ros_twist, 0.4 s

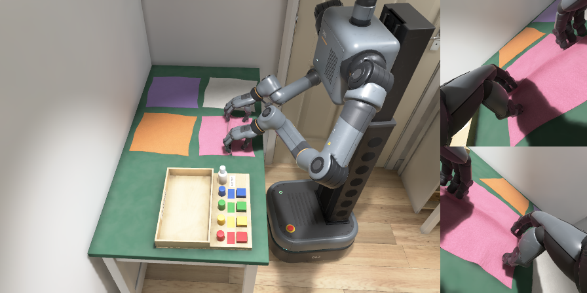R 418 -136 22, 16 0 -99, 98 -13 16, 56, tips 17 14 123, 27 87 125, 6 87 125, -16 87 121. L 441 34 20, 13 -2 -99, -98 13 -13, 40, tips 17 -20 123, 26 -77 124, 6 -77 124, -15 -77 121. Base. Camera 602 1020 1051, -6 -69 -72, -100 9 0

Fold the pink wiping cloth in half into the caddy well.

right_twist: {linear: {x: -0.030, y: 0.004, z: -0.002}, angular: {x: 0.00, y: 0.00, z: 0.00}}
right_gripper: {position: 0.071}
right_thumb: {thumb_x: 0.000, thumb_y: -0.014, thumb_z: 0.000}
right_index: {index_x: 0.000, index_y: 0.000, index_z: 0.000}
right_middle: {middle_x: 0.000, middle_y: 0.000, middle_z: 0.000}
right_ring: {ring_x: 0.000, ring_y: 0.000, ring_z: 0.000}
left_twist: {linear: {x: -0.029, y: 0.003, z: 0.000}, angular: {x: 0.00, y: 0.00, z: 0.00}}
left_gripper: {position: 0.054}
left_thumb: {thumb_x: 0.002, thumb_y: 0.007, thumb_z: 0.002}
left_index: {index_x: 0.000, index_y: 0.000, index_z: 0.000}
left_middle: {middle_x: 0.000, middle_y: 0.000, middle_z: 0.000}
left_ring: {ring_x: 0.000, ring_y: 0.000, ring_z: 0.000}
cmd_vel: {linear: {x: 0.000, y: 0.000}, angular: {z: 0.000}}
